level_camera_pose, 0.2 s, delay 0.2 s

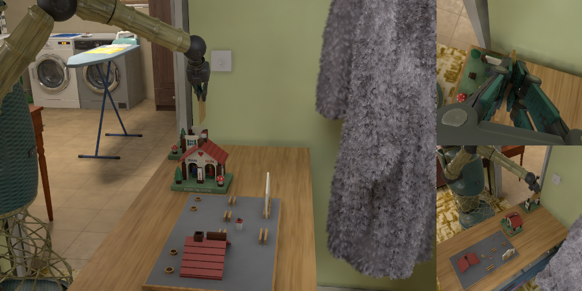R -71 425 1833, 8 85 52, 99 0 -16, 5. Camera 1469, -1 33 94, 100 2 0
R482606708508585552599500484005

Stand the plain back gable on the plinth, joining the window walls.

R482618709508585552599500484000
